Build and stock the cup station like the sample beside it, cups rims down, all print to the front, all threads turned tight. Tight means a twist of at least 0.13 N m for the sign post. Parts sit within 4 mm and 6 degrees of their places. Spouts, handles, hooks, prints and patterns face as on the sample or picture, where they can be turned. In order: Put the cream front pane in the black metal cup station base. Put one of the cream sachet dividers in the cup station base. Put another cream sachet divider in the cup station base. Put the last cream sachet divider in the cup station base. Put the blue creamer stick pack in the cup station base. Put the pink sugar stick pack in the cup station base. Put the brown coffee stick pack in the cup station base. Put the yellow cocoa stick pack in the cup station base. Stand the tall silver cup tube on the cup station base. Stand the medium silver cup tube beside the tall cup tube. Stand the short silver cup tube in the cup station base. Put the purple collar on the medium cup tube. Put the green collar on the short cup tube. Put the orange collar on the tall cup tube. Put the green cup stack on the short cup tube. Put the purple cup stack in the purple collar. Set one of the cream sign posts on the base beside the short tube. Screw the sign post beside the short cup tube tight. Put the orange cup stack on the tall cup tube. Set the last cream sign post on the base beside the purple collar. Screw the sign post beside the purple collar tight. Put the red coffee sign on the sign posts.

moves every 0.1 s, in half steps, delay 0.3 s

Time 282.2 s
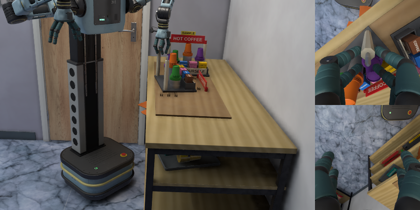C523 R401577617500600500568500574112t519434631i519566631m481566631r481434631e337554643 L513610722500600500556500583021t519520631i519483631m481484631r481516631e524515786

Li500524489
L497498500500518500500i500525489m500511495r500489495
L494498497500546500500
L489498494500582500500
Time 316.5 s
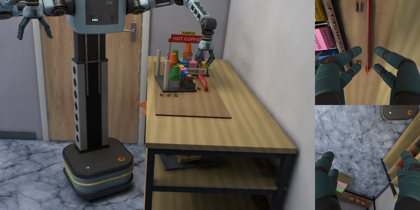C523 R364577626500600500586500551112t519434631i519566631m481566631r481434631e310555669 L575624705500600500600500506019t519519631i519484631m481482631r481518631e539534763

L499562501t500495498i500509497m500509497r500491497
L499552501t500498500i500501500m500501500r500499500
L499544501t500495498i500509496m500510496r500490496e498510467
L499536501t500501501i500497501m500498501r500502501e497506472
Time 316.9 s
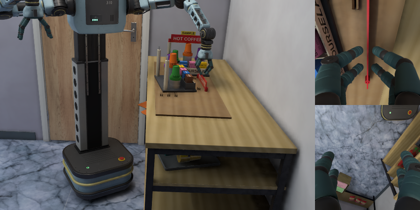C523 R364577626500600500586500551112t519434631i519566631m481566631r481434631e310555669 L575635705499600501600500506013t519515630i519486631m481486631r481514631e539537757

L500524503t500497499i500506498m500506498r500494498e497502477
Lt500502502i500496502m500495502r500505502e499502490
Li500496502
L499500501499500499500t500502501
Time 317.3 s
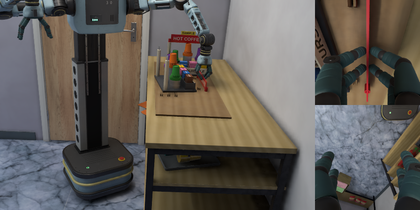C523 R364577626500600500586500551112t519434631i519566631m481566631r481434631e310555669 L575642705500600500600500506007t519512630i519490629m481490629r481510630e539539753

hold
hold
hold
Lt500495500i500505500m500505500r500495500
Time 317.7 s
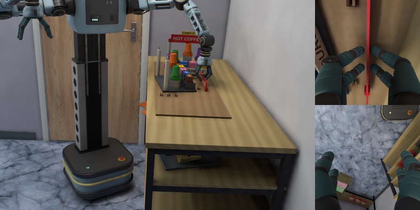C523 R364577626500600500586500551112t519434631i519566631m481566631r481434631e310555669 L575643705500600500600500506011t519514631i519486631m481486631r481514631e539539752

hold
Lt500495500i500505500m500505500r500495500
Lt500495500i500505500m500505500r500495500
Lt500499500i500505500m500505500r500495500
Li500502499m500501499r500499499
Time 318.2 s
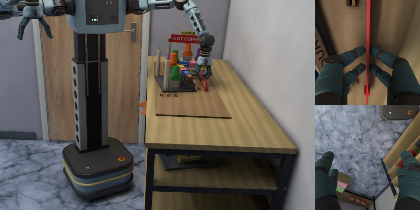C523 R364577626500600500586500551112t519434631i519566631m481566631r481434631e310555669 L575643705500600500600500506003t519509631i519490631m481490631r481510631e539539752

Lt500491495i500514492m500513493r500487493
Lt500482490i500525484m500525485r500475485
Lt500477486i500532478m500532478r500468478
Lt500479487i500531479m500531479r500469479
Lt500479488
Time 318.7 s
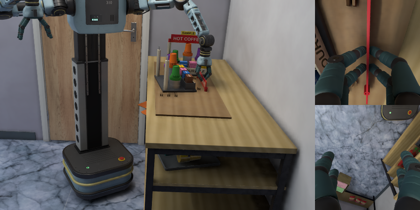C523 R364577626500600500586500551112t519434631i519566631m481566631r481434631e310555669 L575643705500600500600500506000t519508631i519493631m481492631r481508631e539539752

hold
hold
L499482501
L499464501
L499432501
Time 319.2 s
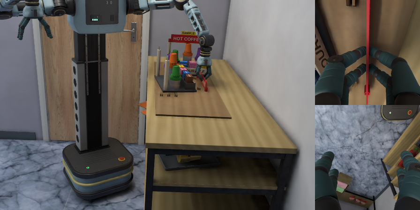C523 R364577626500600500586500551112t519434631i519566631m481566631r481434631e310555669 L575643705500600500600500506000t519507630i519493630m481493630r481507630e539539752

L497408503
L496388501500502500500
L493380501501506501500
L484376499501520501500
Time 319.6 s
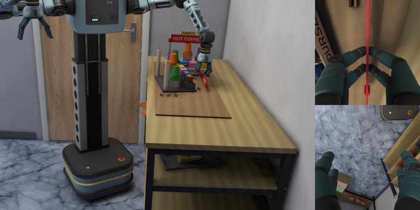C523 R364577626500600500586500551112t519434631i519566631m481566631r481434631e310555669 L575634705500600499600500506000t519507630i519493630m481493630r481507630e539534756

L473378499501538501500
L455384495501562499500
L441396492501584499500
L428412491500600500500e488482541
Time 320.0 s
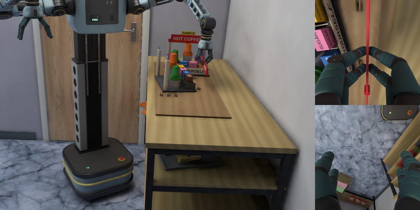C523 R364577626500600500586500551112t519434631i519566631m481566631r481434631e310555669 L573614704500600499600500497000t519507630i519493630m481493630r481507630e536525763

L424430489501608501500e490492535
L421448489501612501500
L421460489503614500500
L421472489501614501500
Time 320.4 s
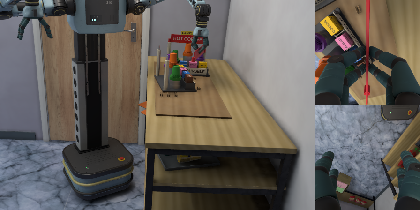C523 R364577626500600500586500551112t519434631i519566631m481566631r481434631e310555669 L561598702501600499582499442000t519507630i519493630m481493630r481507630e533521770

L421478489501614501500
L421482489500614500500
L421482489500614500500
L421484489500614500500
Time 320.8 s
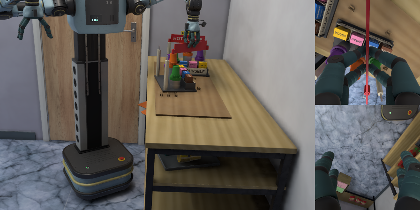C523 R364577626500600500586500551112t519434631i519566631m481566631r481434631e310555669 L550594701501600500537500407000t519507630i519493630m481493630r481507630e533520773

L421484489501614501500
L421484489501614501500
L421484489500612503500
L422484488500612503500
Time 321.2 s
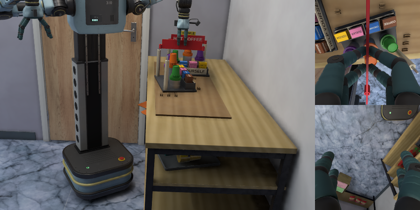C523 R364577626500600500586500551112t519434631i519566631m481566631r481434631e310555669 L537591699501600500473500404000t519507630i519493630m481493630r481507630e532520774

L424486489500610503500
L429490489500602503500e503496480
L438494492499588501500
L455504495499566501500t500480489
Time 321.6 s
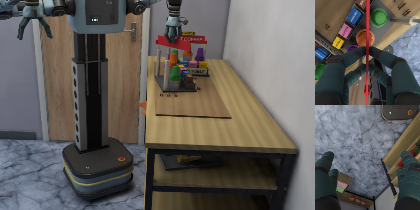C523 R364577626500600500586500551112t519434631i519566631m481566631r481434631e310555669 L524588696501600500421501439000t519507630i519493630m481493630r481507630e532518771

L469512497500544500500
L483514500500524500500
hold
hold
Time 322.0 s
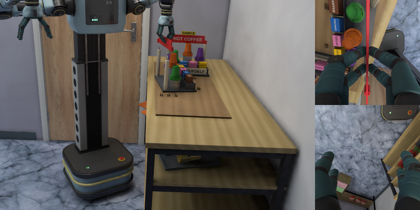C523 R364577626500600500586500551112t519434631i519566631m481566631r481434631e310555669 L515589695501600500403501478000t519507630i519493630m481493630r481507630e532518768

L500500503500500503500
hold
hold
hold
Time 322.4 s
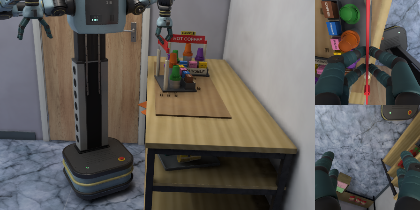C523 R364577626500600500586500551112t519434631i519566631m481566631r481434631e310555669 L514590695501600500402501482000t519507630i519493630m481493630r481507630e532518768

L500506503501500499500
L500514503
L500518503
L500518503500500497500
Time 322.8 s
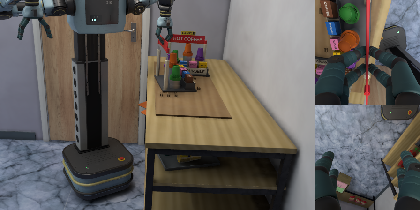C523 R364577626500600500586500551112t519434631i519566631m481566631r481434631e310555669 L514590695500600500402500482000t519507630i519493630m481493630r481507630e532518768

L500516503
L499518504
L499526504
L500532503
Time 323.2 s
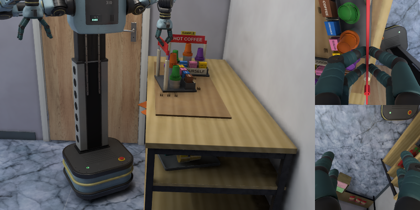C523 R364577626500600500586500551112t519434631i519566631m481566631r481434631e310555669 L515593695501600501402501482000t519507630i519493630m481493630r481507630e532518766

L500534503
L501528501
L500522503
L500518503
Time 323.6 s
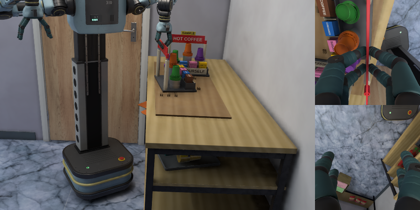C523 R364577626500600500586500551112t519434631i519566631m481566631r481434631e310555669 L515598695501600501402502482000t519507630i519493630m481493630r481507630e533519765

hold
hold
hold
L501500501
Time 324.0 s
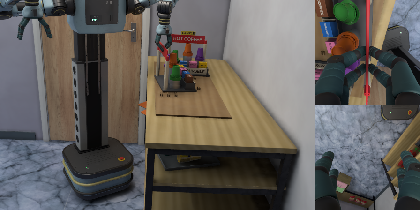C523 R364577626500600500586500551112t519434631i519566631m481566631r481434631e310555669 L514600695502600501402502482000t519507630i519493630m481493630r481506630e533519764

hold
hold
L501502501
L500500503
hold
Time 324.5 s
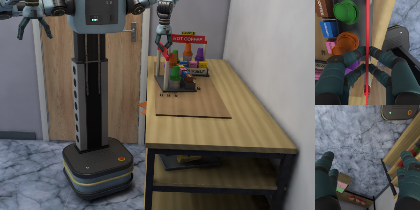C523 R364577626500600500586500551112t519434631i519566631m481566631r481434631e310555669 L515600695501600501402502482000t519507630i519493630m481493630r481507630e533519764

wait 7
Lt500488494i500519490m500518490r500482490
Lt500499499i500502499m500502499r500498499
Lt500502500i500498500m500498500r500502500
Lt500504500i500496500m500496500r500504500
L500500503t500509500i500490500m500491500r500509500
Lt500521501i500479500m500480500r500521500
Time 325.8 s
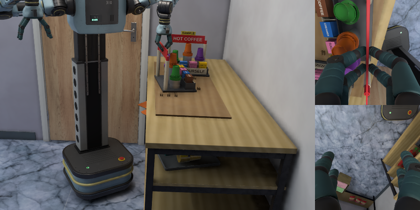C523 R364577626500600500586500551112t519434631i519566631m481566631r481434631e310555669 L515600695501600501402502482002t519509630i519491631m481491631r481509631e533519764

Lt500516501i500483500m500483500r500517500
Li500489500m500489500r500511500
hold
Li500499500
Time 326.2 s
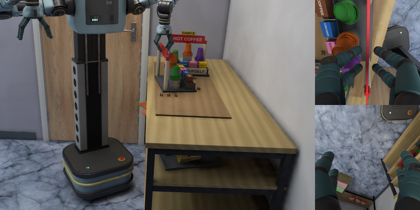C523 R364577626500600500586500551112t519434631i519566631m481566631r481434631e310555669 L515600695501600501402502482034t519526631i519476631m481476631r481524631e533519764

L500496503
L501490504
L506472511
L514448525
L529430542
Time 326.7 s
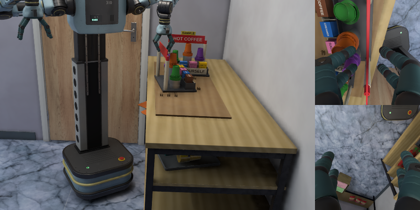C523 R364577626500600500586500551112t519434631i519566631m481566631r481434631e310555669 L515599695501600501402502482039t519528631i519472631m481472631r481528631e533519765

L543422565
L556424580499500501500
L563430590
L564438591
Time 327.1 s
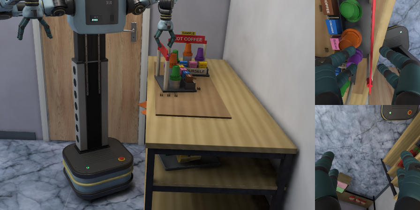C523 R364577626500600500586500551112t519434631i519566631m481566631r481434631e310555669 L519589701501600500402501482039t519528631i519472631m481472631r481528631e533522775

L560446587
L552460576
L537482556
L522500538503500500500
